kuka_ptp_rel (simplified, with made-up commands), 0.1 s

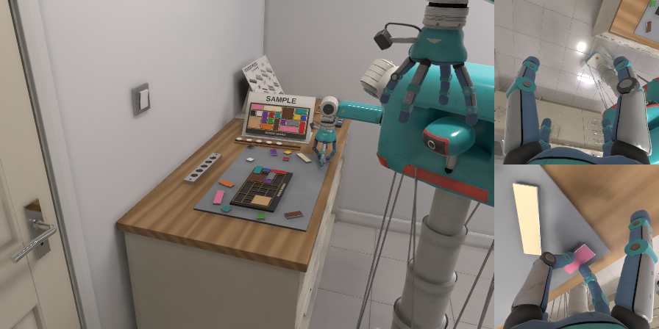R joints -59 3 60 123 -128 95 0, -120 -541 26, 0 0 -100, -52 85 0, 13, tips 0 -12 122, 90 0 114, 0 14 122, -90 0 114. L joints 123 29 -80 51 -60 109 -37, 480 58 501, 0 0 -100, 0 -100 0, 126, tips 0 73 123, 73 0 123, 0 -73 123, -73 0 123. Torso joints 546. Base. Camera 1136 318 695, -62 -65 -43, -73 69 2

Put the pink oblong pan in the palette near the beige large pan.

R: PTP_REL {A1 -0.30, A2 0.17, A3 0.35, A4 0.51, A5 0.54, A6 0.43, A7 0.31}
R: GRIP(0.4)
R: SET_index({index_x -2.3, index_y 0.0, index_z 1.1})
R: SET_ring({ring_x 1.9, ring_y 0.0, ring_z 0.7})
